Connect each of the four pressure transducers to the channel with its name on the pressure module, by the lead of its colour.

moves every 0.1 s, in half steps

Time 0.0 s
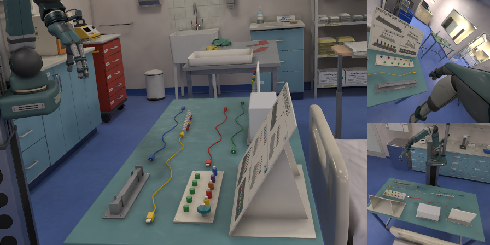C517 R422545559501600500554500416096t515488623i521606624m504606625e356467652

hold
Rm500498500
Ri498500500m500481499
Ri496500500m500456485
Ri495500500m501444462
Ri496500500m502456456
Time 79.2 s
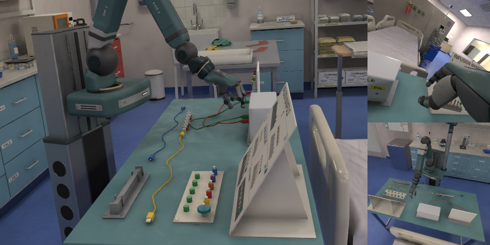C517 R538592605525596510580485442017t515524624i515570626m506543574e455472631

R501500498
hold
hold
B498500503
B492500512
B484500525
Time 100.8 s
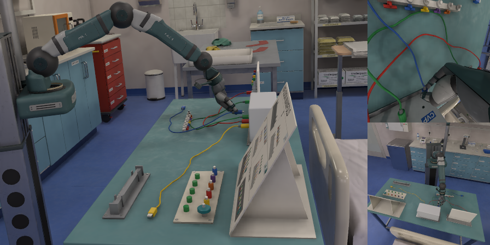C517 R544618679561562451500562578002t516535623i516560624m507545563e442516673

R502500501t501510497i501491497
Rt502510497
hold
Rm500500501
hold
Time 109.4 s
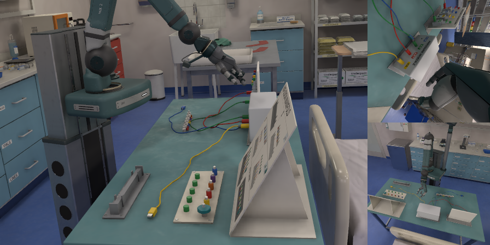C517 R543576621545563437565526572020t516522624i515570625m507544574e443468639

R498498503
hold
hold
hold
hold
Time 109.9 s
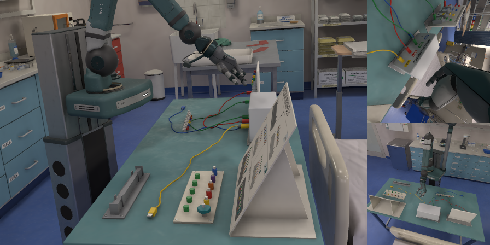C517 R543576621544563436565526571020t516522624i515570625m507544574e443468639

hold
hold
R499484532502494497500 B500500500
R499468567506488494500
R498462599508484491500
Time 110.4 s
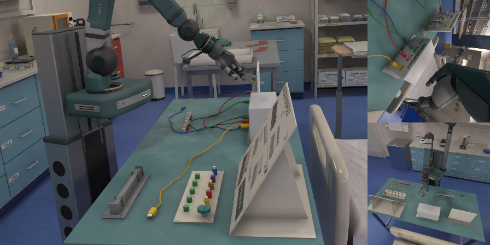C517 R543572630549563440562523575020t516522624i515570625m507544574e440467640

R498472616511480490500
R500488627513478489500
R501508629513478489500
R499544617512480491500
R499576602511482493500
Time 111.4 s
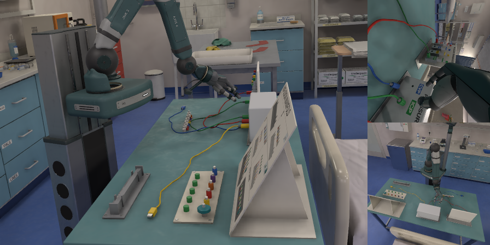C517 R544605673568564465543503590020t516522624i515570625m507544574e471481655

R502594513503498499500
R505576503501500498500
R505562496501502498500
R503538495
R501516498
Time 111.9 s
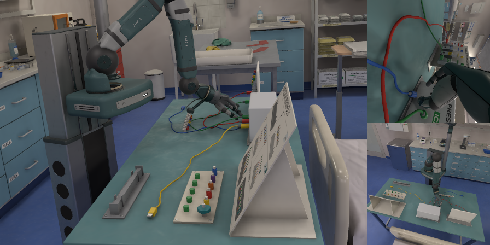C517 R545621673569564465544502590020t516522624i515570625m507544574e487496661

R500504500
R500502500
hold
hold
R498500499
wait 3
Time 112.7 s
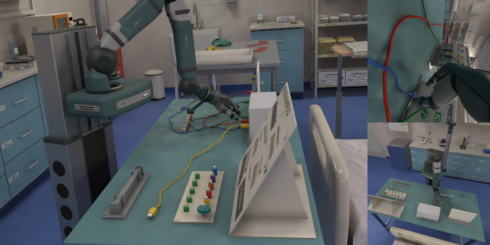C517 R545621673569564465544502590020t516522624i515570625m507544574e487497661

R506518494
R512534488497502501500
R513538487497502501500
R513530487498502499500
R512524488500502500500
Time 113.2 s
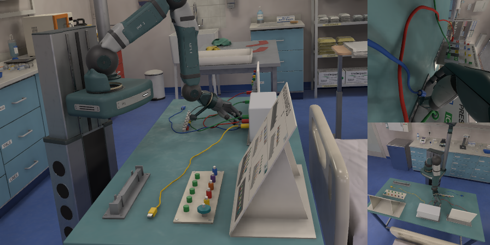C517 R547628671568563463545503589020t516522624i515570625m507544574e492503661

R513520489500504500500
R507512492
R502504497
hold
hold
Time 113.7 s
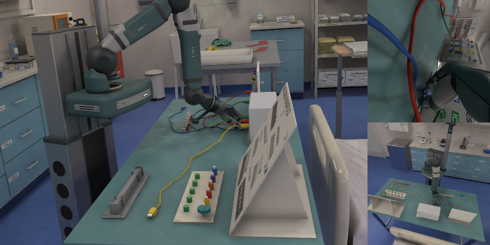C517 R549631669568563462546503588020t516522624i515570625m507544574e494506660

Rt500504500i500495500
hold
Ri500495500
Rt499504500i500495500
Ri500495500
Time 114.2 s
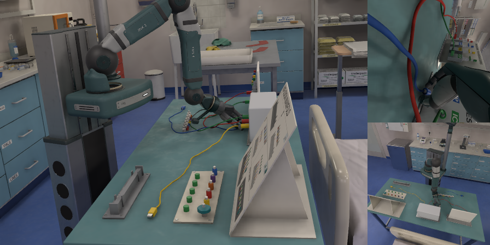C517 R549631669568563462546503588012t515527624i515564626m507544574e494506660

Rt499504500i500495500
Rt500504500i500494500
Rt500504500i500494500
Rt500501500
Rt500505498i501493497
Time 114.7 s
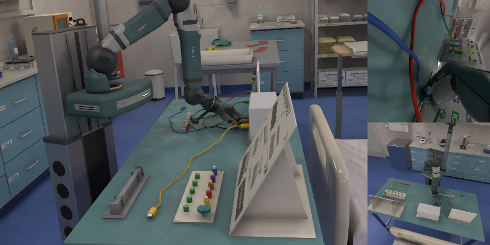C517 R549631669568563462546503588006t515530624i516559626m507544574e494506660

Rt501512496i502487495m500500497
Rt501513496i502489495
Rt501507498i501496498m500500497
Rm500500497
Rt500501500i500499500m500500497
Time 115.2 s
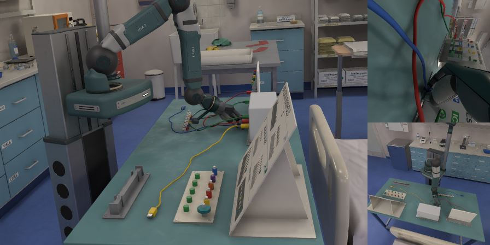C517 R549631669568563462546503588000t516538622i517552623m507544570e494506660

Ri500499500m500500497
Rt499498503i499503503m499500505
hold
Rt500500502i500501502
Rt500505500i500496500m500500502
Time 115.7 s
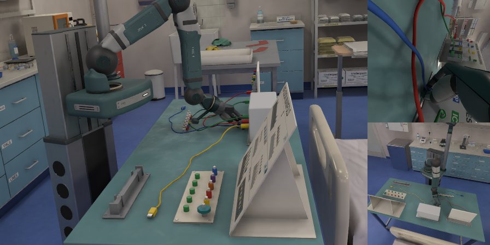C517 R549631669568563462546503588000t515536625i516554626m506544574e494506660

Rt500506500i501495500
Rt500506500i501494499
Rt500505498i501494498
Rt501512496i502487496m500500497
Rt501512495i502488495
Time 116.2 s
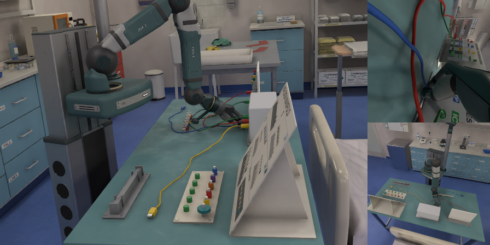C517 R549631669568563462546503588000t515539625i517549625m506544573e494506660

Rt501512497i502490497m500500497
Rm500500497
hold
R500502500t501504498i500497499m500500499
Rt500493499i498509500m500500503
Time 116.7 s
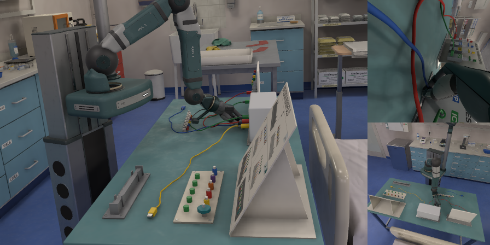C517 R549631669568563462546503588000t515540625i518551625m506544570e494506660

Rt500485499i497517500m500500505
Ri498518500
Rt500489500i498517499
Ri499512499
Ri499506500
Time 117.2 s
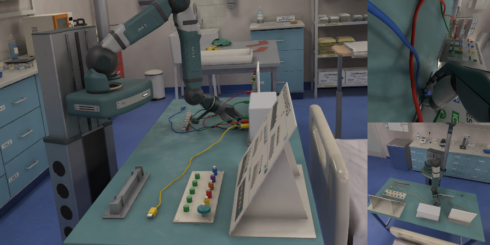C517 R549631669568563462546503588018t515525624i515572624m506544574e494506660

Ri500499501
Ri500496501
hold
Ri500497500
hold
R500498500
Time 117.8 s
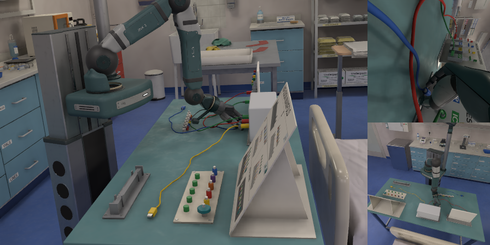C517 R549631669568563462546503588017t515524624i515569625m506544574e494506660

hold
R500498500
R500498500
hold
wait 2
R497498498508504495500t500504500i500495500
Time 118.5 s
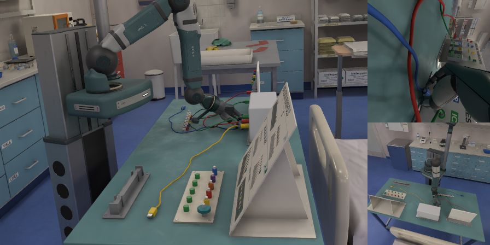C517 R550631669568563462546503588017t515524624i515569625m506544574e494505660

R494496499517508492500
R496496500514506492500t500504500i500495500
Rt500504500i500494500
Rt500504500i500495500
R500500500500500500500t500504500i500494500
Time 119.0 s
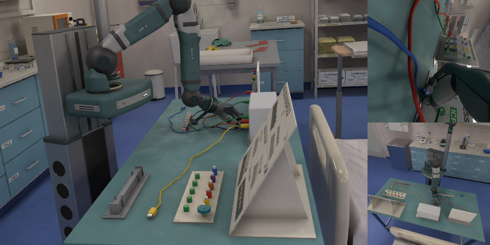C517 R549630669569563464550494586008t515530624i515562626m506544574e495507660

Rt500499500i500498500
Rt500506498i501492497m500500499
Rt501513496i502486495m500500497
Rt502519494i503483493
Rm500500497
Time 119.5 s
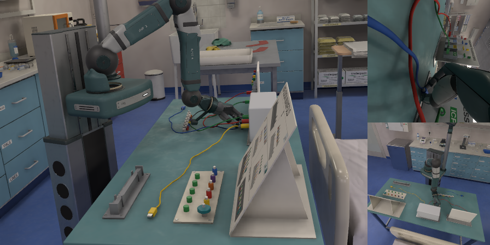C517 R549630669569563464550494586004t515532624i516558625m506544572e495507660

Ri503484494m500500497
Rm500500497
Rm500500497
R497498501t502520493i503481492m500500497
R490490508497496505500t503525490i504476489m500500497
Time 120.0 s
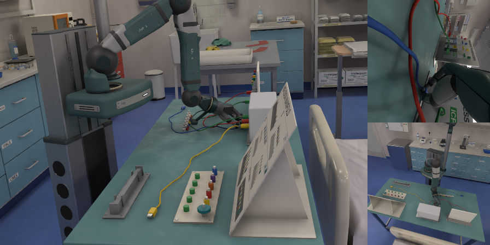C517 R549630669569563464550494586003t515533624i516558625m506544568e495507660

R484480518492492509500t503526490i504475488m500500497
R483466527488488516500i505474488m500500497
R487456529485486521500m500500497
R495454523485488521500
R502460515487490518500
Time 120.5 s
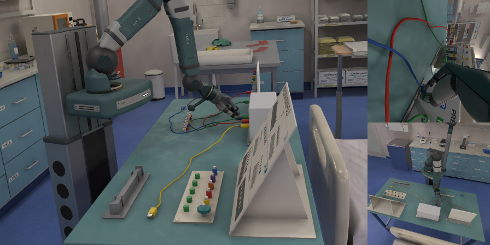C517 R545621675563568464541510591003t515534624i516558625m506544564e484494661

R505474510490494513500
hold
R502496501
R500498500500500500500
hold
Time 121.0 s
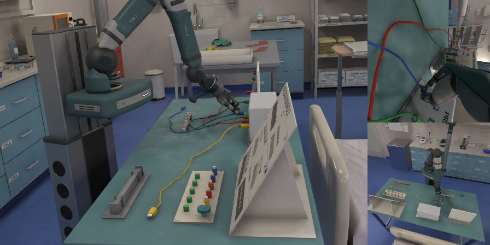C517 R546618676561570462537517591003t515533624i516558625m506544563e481490660

hold
hold
R512498500495498509500
R521496501489496514500
R522494499491498511500
R517498499
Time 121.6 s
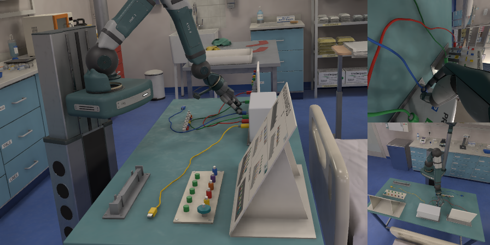C517 R549618676557572460534524591003t515533624i516558625m506544563e480489660

R513500498499500502500
R511500497
R508500498
R508500498498500499500
R511500497
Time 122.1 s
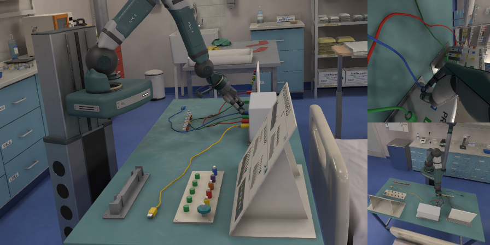C517 R551618676556572459534525591003t516533624i516558625m506544563e481490659

R512500496
R514500497
R515500495t502526489m500501499
hold
hold
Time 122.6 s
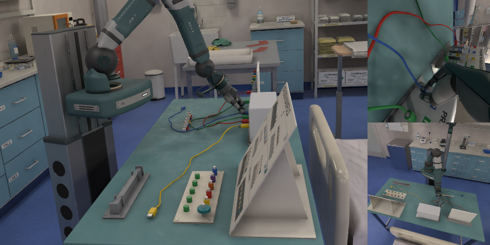C517 R552617676556572459534526590003t517533624i516558625m506545563e481490659

Rt501526489
hold
R509500496
R507500497
R504500498
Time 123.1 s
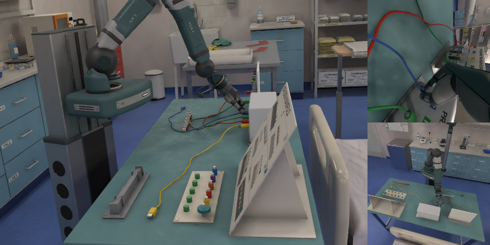C517 R552617676556572459534525591003t517533624i516558625m506545563e481490659

R503500499500500500500
R501500498
R501500498
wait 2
Rt501514496i502486495
Rt501500500i500499500
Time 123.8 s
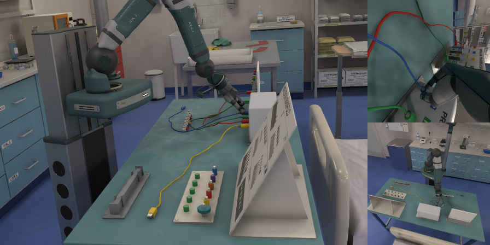C517 R552617676556572459534526591003t516533624i516558625m506545563e481490659

Rt500498500i500502500
Rt500496500i500504500
hold
hold
Ri500502500m500500502
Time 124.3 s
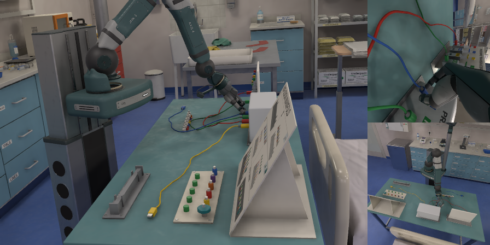C517 R552618676556572459534525591010t516529624i516562625m506545563e481490659

Rt499500500i499502500m500499507
Rm500499505
Ri499501500m500499508
R498500499i500501500
R498502499m500500505
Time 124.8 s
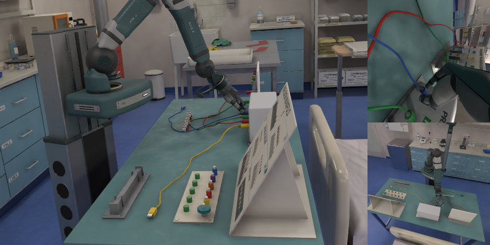C517 R552618676556572459534525591010t515529624i515565625m506543572e481490659

R498502499
R498502499m500500502
R498502499
hold
R498500499
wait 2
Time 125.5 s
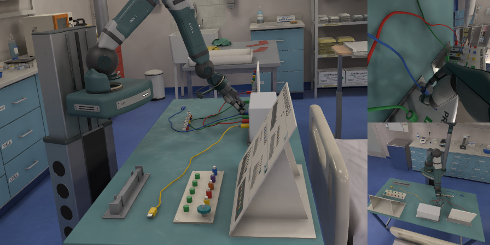C517 R551618675556572459534525591010t515529624i515565625m507543574e481490659

R500502500
R500506500
hold
hold
hold
Rt500504500i500495500
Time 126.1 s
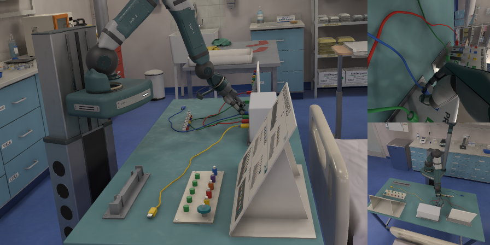C517 R551619675556572459534525591010t515529624i515565625m507543574e482490659

hold
Rt500504500i500495500
Rt500504500i501494500
Rt500505499i501493498
Rt502519493i504479492m500500497
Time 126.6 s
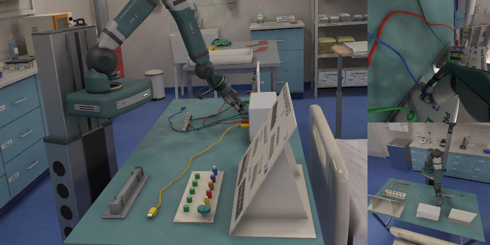C517 R551619675556572459534525591004t515532625i516559626m507543574e482490659

Rt504532485i506468483
Rt505536482i507466480m500500497
Rt504536482i506465479m500500497
Rt505535483i507465480m500500497
Rm500500497
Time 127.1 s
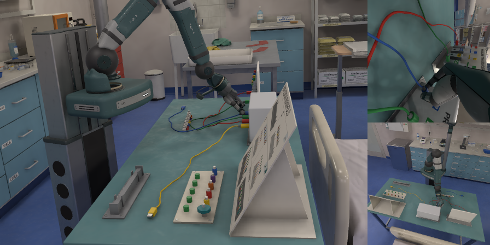C517 R551619676556572459534525591002t515534624i516558625m507544569e482490659

R501498498t506535482m500500497
hold
R503496499m500500497
R505494499
R505494499m500500497
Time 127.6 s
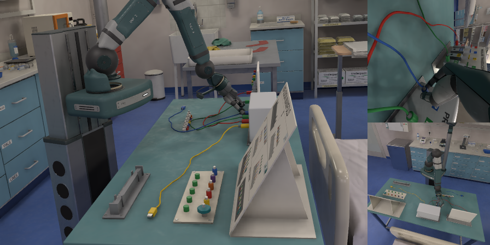C517 R551618676556572459534526590002t515535624i516558625m507544565e481490659

hold
R507496497
Rm500501498
hold
hold
Rt505537480i508463478
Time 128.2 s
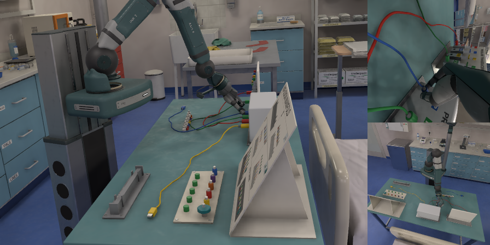C517 R551618676555572459534526590002t516534624i516558625m507545562e481490659

R508496495
R511496493
R517496492499502497500
R522496490
R525496489
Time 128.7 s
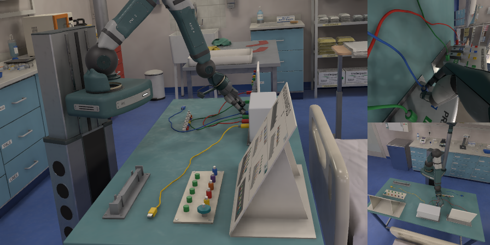C517 R552618675555572458534526590002t517535624i517559625m507545562e481490659

R529496487t504538480i507462477
R532496486499502497500
R522500487
hold
hold
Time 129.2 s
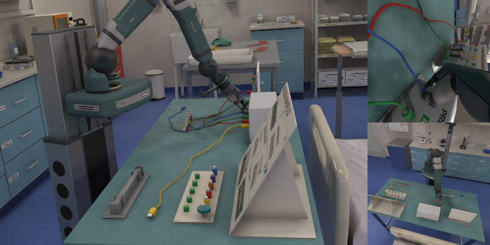C517 R555617675555572458534527590002t516535624i517559625m507545562e482491659

hold
hold
hold
R503500495t504529486i505469484
R496500500501500498500t501510497i501489496
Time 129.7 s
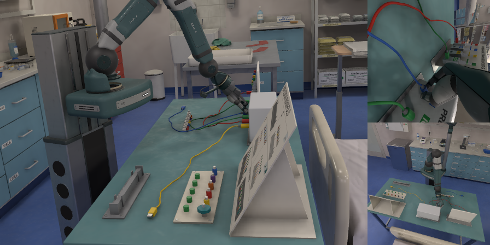C517 R555618675556572458534526590002t515535624i517559625m507545562e482491659

R496502500501500498500t500499500i500501500
R495498501t501497500i500503500
R479482515500496500500t501496500i500505500
R462466535503492499500t502487500i500514500m500499505
R448462555503488499500t501486500i499512500m500499506
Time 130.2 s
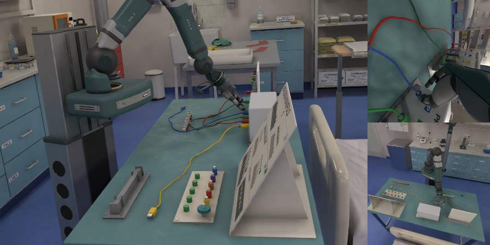C517 R549613680558572461531525592015t515526624i517568626m507544564e478488660

R442470568505486499500t500491500i499508500
R436480583507484500500t500498500m499500506
R428484596509482501500m499500506
R423490600509480501500
R423494603511480502500
